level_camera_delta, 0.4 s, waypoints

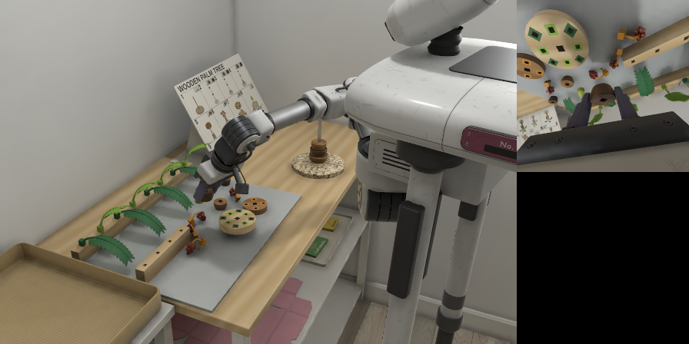R -136 646 1133, -41 84 35, -65 -1 -76, 42. Base. Camera 774, 0 46 89, 100 1 0

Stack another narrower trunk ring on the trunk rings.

R569462613500556499490
